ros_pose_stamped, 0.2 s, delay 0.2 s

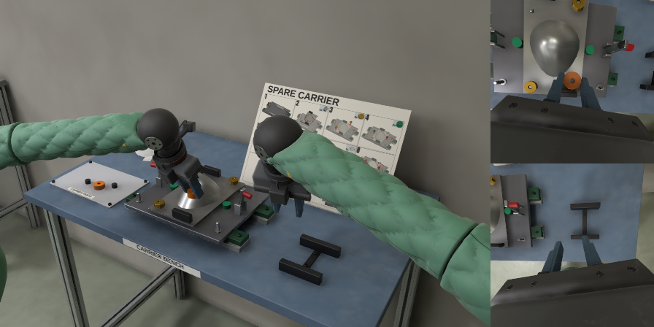R 732 -63 175, 38 10 -92, 25 -97 0, 37. L 742 206 120, 41 -3 -91, -8 -100 -1, 31. Base. Camera 12 -466 726, 72 51 -48, 57 -82 -1
right_pose: {position: {x: 0.7324, y: -0.0633, z: 0.1749}, orientation: {x: -0.972, y: -0.121, z: -0.201, w: 0.026}}
right_gripper: {position: 0.0367}
left_pose: {position: {x: 0.7415, y: 0.2058, z: 0.1204}, orientation: {x: 0.977, y: -0.041, z: 0.208, w: 0.006}}
left_gripper: {position: 0.0308}
base: {forward: 0.0000, left: 0.0000, turn_left: 0.000}

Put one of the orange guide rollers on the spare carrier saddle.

right_pose: {position: {x: 0.7320, y: -0.0633, z: 0.1749}, orientation: {x: -0.972, y: -0.121, z: -0.201, w: 0.026}}
left_pose: {position: {x: 0.7270, y: 0.1266, z: 0.1022}, orientation: {x: 0.974, y: -0.088, z: 0.209, w: 0.017}}
left_gripper: {position: 0.0217}
